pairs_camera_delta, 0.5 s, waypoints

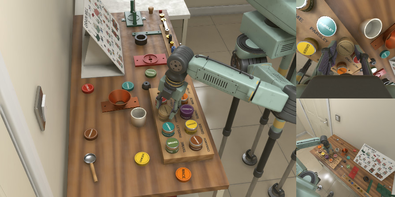R 67 37 1228, -14 65 75, -83 -49 26, 50. Base. Camera 1817, 1 -72 -70

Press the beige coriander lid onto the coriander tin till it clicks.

position x=-5 y=+2 z=+5 rotation rx=-2.7 ry=+2.7 rz=-3.1 grip=-10
